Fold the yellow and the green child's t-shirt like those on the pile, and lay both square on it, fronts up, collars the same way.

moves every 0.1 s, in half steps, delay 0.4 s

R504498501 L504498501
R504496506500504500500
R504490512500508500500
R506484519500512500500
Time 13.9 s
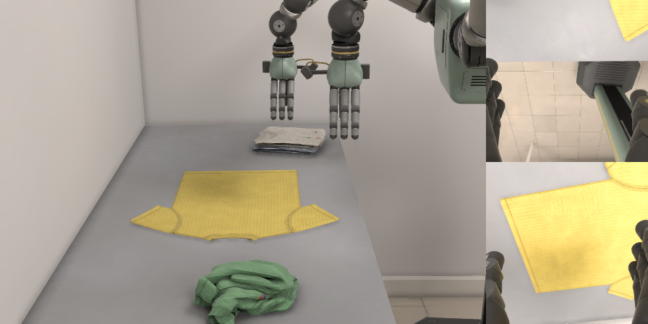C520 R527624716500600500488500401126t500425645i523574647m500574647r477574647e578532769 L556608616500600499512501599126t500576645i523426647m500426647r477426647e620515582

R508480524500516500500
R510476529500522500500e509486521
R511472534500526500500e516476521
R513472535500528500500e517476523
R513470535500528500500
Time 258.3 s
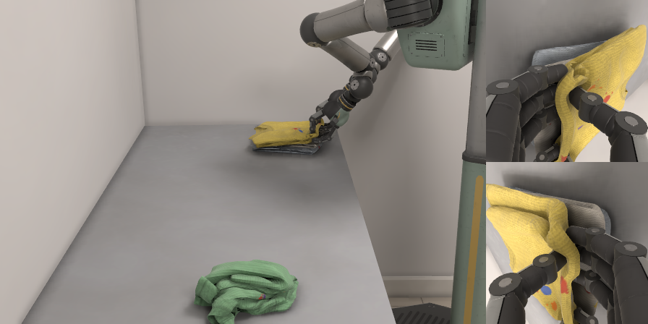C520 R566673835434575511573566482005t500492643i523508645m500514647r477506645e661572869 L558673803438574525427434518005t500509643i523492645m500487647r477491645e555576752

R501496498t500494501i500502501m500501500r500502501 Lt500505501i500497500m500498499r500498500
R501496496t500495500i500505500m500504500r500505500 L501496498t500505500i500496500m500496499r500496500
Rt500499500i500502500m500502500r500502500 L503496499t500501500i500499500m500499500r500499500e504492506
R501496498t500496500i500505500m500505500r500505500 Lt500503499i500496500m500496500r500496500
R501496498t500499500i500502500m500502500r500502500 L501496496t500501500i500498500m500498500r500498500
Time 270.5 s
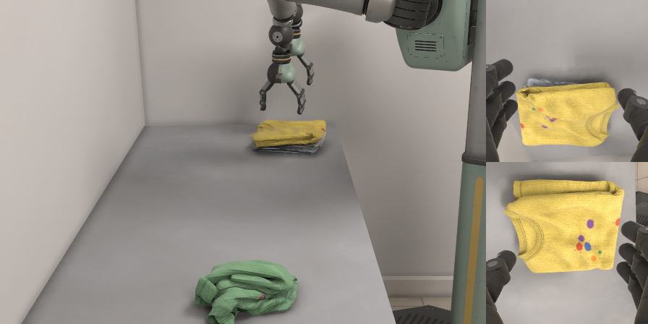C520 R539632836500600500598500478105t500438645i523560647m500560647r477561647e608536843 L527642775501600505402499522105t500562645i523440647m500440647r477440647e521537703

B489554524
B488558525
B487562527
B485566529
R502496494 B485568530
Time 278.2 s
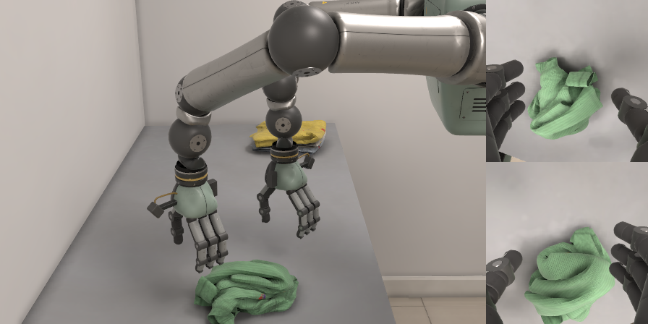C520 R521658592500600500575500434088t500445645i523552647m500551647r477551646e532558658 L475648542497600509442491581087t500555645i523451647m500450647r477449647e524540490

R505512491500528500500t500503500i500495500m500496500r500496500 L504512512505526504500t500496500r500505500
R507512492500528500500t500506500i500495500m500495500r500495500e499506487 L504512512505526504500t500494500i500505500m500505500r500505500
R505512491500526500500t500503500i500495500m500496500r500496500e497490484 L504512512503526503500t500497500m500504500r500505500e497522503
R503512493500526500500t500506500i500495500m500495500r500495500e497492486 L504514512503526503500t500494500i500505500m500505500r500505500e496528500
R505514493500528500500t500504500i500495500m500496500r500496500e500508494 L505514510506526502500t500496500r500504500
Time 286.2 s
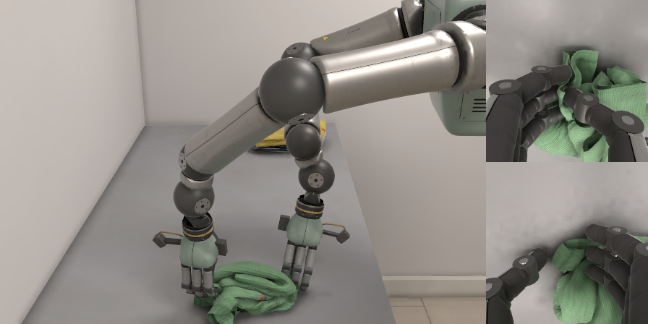C520 R525684581479597493490490401038t500471645i523527647m500527647r477527646e536580653 L479676557504597525529475592000t500505641i523496644m500488646r477495644e521559498

hold
Lt500493497i500501500r500501500
hold
Lr500501500
Li500501500r500502500
Rr500500499 Lt500492497
Lm500511497
R501500503 Lt500492496i500501500m500512496
Rt500499501 Lt500492496r500501500
Li500501500r500502500
hold
Li500501500m500513496
Rt500498500 Lt500491496
Lm500513495r500501499
Li500501500
Rt500501500i500498500m500498500r500498500 Lm500514495
Rt500504499r500499500 Lr500501500
R502500501t500508498i500496499m500497499r500497499
R501500498t500513497i500494499m500494499r500494499
Ri500495499 Li500501500
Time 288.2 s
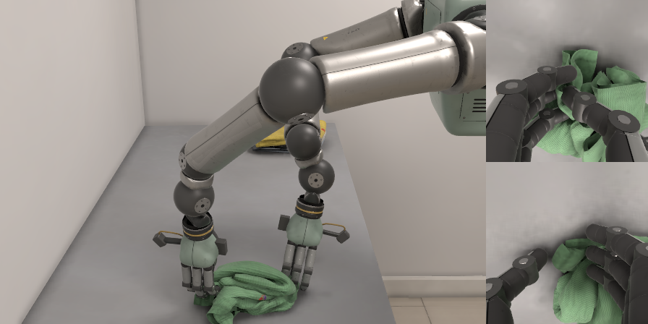C520 R525684581479597493490490401038t500471645i523527647m500527647r477527646e536580653 L479676557504597525529475592000t500503642i523500644m500487648r477500643e521559498

R503500499t500511497i500493499m500493499r500493499 Lt500491495
R503500499t500510497i500493499m500493499r500493499
Rt500508498i500494499m500493499r500493499
R501500498t500506498i500495499m500494499r500494499
Rt500505499i500495499m500495499r500495499
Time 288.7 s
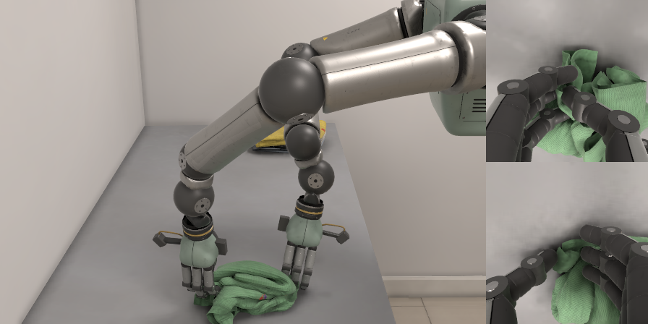C520 R525685580479597492490490401019t500484642i523520646m500520646r477521645e536581652 L479676557504597525529475592000t500503643i523501644m500487648r477500644e521559498

R503500499t500504499r500495499
R503500499t500504500i500496500m500497500r500496500
Ri500497500m500496500r500496500
R503500499t500504499i500497500m500495499r500496500
R501500498t500505499i500497500m500494499r500496500
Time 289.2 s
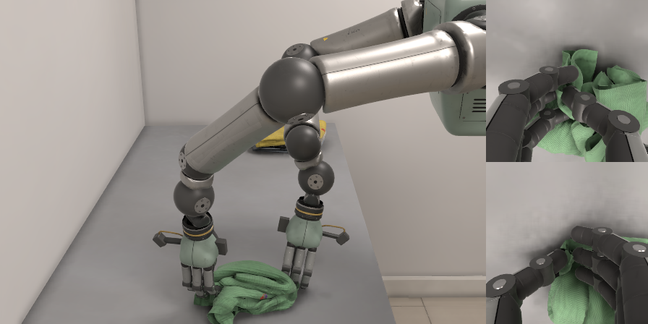C520 R524685580479597492490490401003t500492640i523512644m500513645r477514644e536581652 L479676557504597525529475592000t500503642i523501644m500487648r477500644e521559498

hold
R503502499t500506498i500498499m500494498r500497499
R503502499t500506498i500497500m500493498r500496500
R503500499i500498500m500492498
R501500498t500506497r500497499
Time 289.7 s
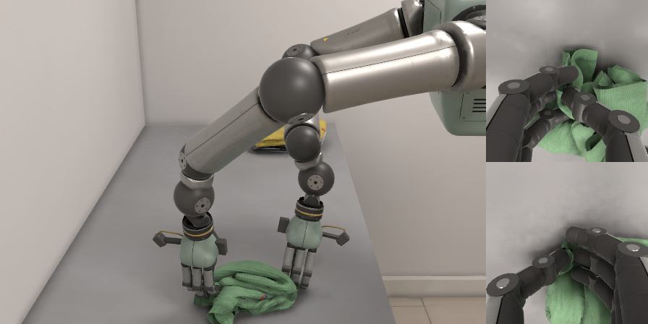C520 R524685579479597492490490401001t500494641i523508644m500512646r477510645e536581651 L479676557504597525529475592000t500503642i523501644m500487648r477500644e521559498

Rt500507497i500498500m500491497r500497499
hold
hold
hold
Rt500508497m500491497r500498500
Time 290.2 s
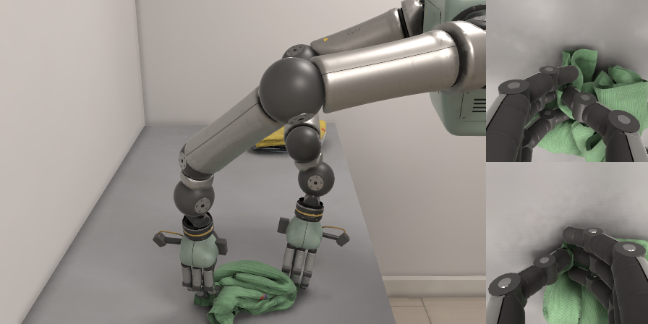C520 R524685578479597492490490401000t500494642i523504644m500512646r477507644e536581650 L479676557504597525529475592000t500503642i523501644m500487648r477500644e521559498

Ri500499500
hold
Rm500490496r500497499
Rt500508496
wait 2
R503498503500498500500i500499500m500489497 L502490501501498503500
R505494504502496501500 L503480499501494503500
R504490506502494501500 L503472499499490502500
R504488506503494499500t500508496i500499500 L503466499499488502500
R503484510503492499500m500488496r500499500 L501458496499486504500
R505482510503490499500 L503452497499486504500
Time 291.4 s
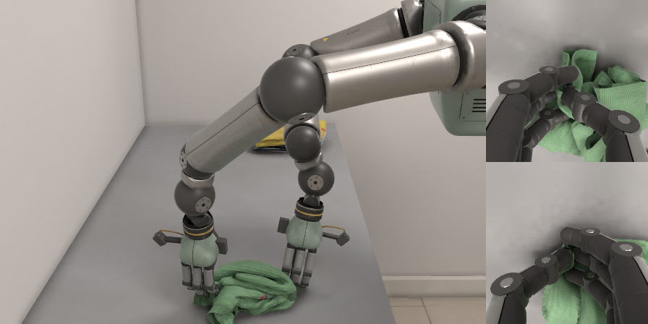C520 R524684579479597493491491401000t500495642i523503644m500513647r477504644e536581650 L479675556502597526528474593000t500503642i523501644m500487648r477500644e521558496

R506482513504488500500 L503448497499484504500
R506480513504488501500i500499500 L503446497499482504500
R505480515504488501500t500508496 L506444496499482504500
R504482517504486500500 L508444496499482502500
R504482518504488500500 L508444496499482504500
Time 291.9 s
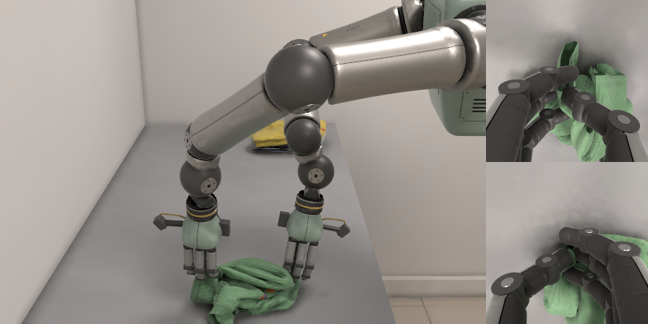C520 R525681581480598494500494400000t500496642i523502644m500513648r477503644e535577652 L479663555496597525516476596000t500503642i523501644m500487648r477500644e523552490

R504482517504488500500r500499500 L509446499499482504500
R504482517504488500500 L511444500499480504500
R502484518504488500500m500487495 L511446498499480504500
R504484518504488500500 L513446500499482504500e510468491
R503484520504486500500 L513446499499482504500
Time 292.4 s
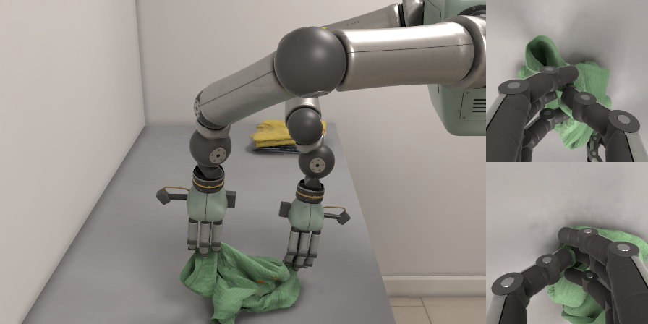C520 R526676585481598495512497401000t500496642i523501644m500513648r477503644e534573655 L480648554488597523499477597000t500503642i523501644m500487648r477500644e527545483

R503486520504488500500 L513446499499482502500
R501486520504488500500 L515444501499482502500
R504486518504488500500e498480510 L516446502499482504500
R503486520504488500500e498478510 L517446500499482504500
R502488522504488500500 L517446500499482504500
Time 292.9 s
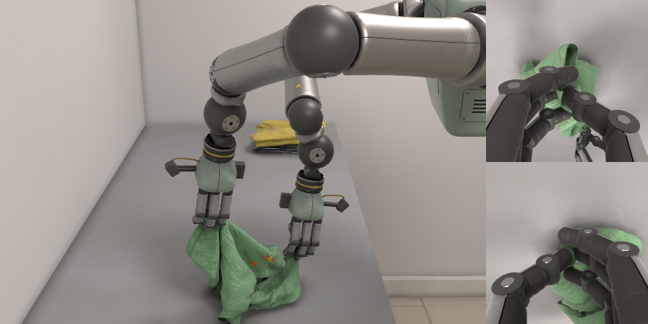C520 R526672590481598497524502403000t500496642i523501644m500513648r477502644e534569658 L482634553481596519482477596000t500503642i523501644m500487648r477500644e530537479

R503488520504488500500 L519448501499482504500
R501488520504486500500 L518448503499480504500
R501488522504486500500 L518446503499480504500
R501490522504488500500 L521448501497482503500
R502490522504488500500 L523448502497482503500e506464513
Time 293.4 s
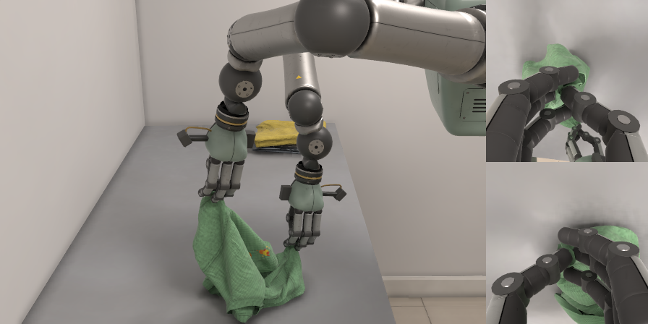C520 R527668595482598499535505406000t500496642i523501644m500513648r477502644e534564661 L486619553474595515467477592000t500503642i523501644m500487648r477501644e533530478

R503490520504488500500 L520450503499482504500e510454514
R501490520504490501500 L520454503499484504500e513450516
R500492517502490501500 L518460503499486502500e515450516
R501494515503492499500 L516466502499488502500e515454516
R500494511503494499500 L512472502499490502500e510468512
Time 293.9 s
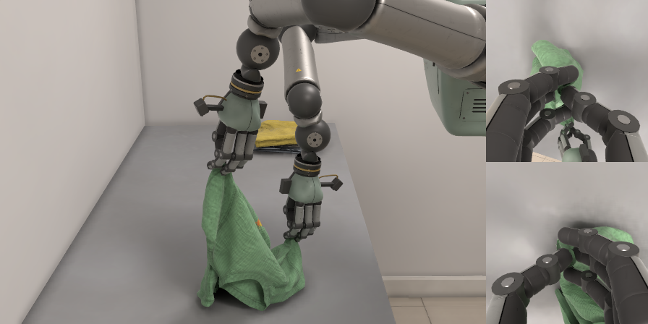C520 R526666600483599501546509412000t500496642i523501644m500513648r477502644e534560664 L491605552468594508452476584000t500503642i523501644m500487649r477501644e536520479

R501496509502496501500 L510478502
L506486500500496500500
R501498503500498500500
R502498501
hold
